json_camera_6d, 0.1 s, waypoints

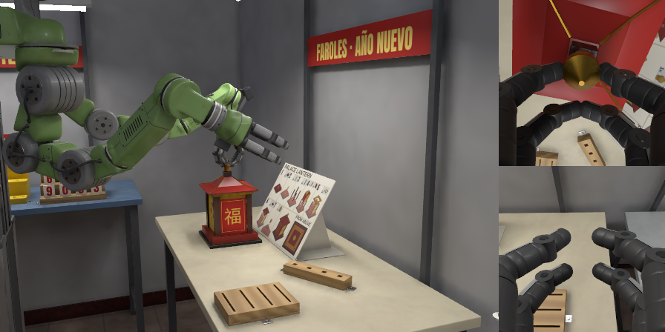R 60 -33 1047, 82 43 38, 35 15 -93, 18, tips 18 -17 147, 18 17 146, -18 17 146, -18 -17 147. L -74 -7 1758, 1 99 17, 88 -9 46, 25, tips 19 20 145, 18 -21 145, -18 -5 140, -18 5 140. Base. Camera 576, -2 -99 -17
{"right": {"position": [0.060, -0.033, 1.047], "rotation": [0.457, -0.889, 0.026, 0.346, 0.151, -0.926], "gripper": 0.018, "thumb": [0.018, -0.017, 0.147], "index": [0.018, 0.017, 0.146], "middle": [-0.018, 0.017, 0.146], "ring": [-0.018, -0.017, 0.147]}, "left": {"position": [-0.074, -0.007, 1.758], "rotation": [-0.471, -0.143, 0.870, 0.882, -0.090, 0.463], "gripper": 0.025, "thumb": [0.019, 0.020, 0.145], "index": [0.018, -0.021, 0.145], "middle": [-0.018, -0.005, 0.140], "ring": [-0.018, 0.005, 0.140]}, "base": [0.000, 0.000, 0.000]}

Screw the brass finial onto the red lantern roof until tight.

{"right": {"position": [0.060, -0.032, 1.047], "rotation": [0.458, -0.888, 0.027, 0.347, 0.150, -0.926], "gripper": 0.017, "thumb": [0.018, -0.017, 0.147], "index": [0.018, 0.017, 0.146], "middle": [-0.018, 0.017, 0.146], "ring": [-0.018, -0.017, 0.147]}, "left": {"position": [-0.088, -0.007, 1.756], "rotation": [0.193, -0.170, 0.966, 0.981, 0.020, -0.192], "gripper": 0.010, "thumb": [0.019, -0.012, 0.128], "index": [0.018, 0.022, 0.120], "middle": [-0.018, 0.021, 0.123], "ring": [-0.018, -0.021, 0.123]}, "base": [0.000, 0.000, 0.000]}
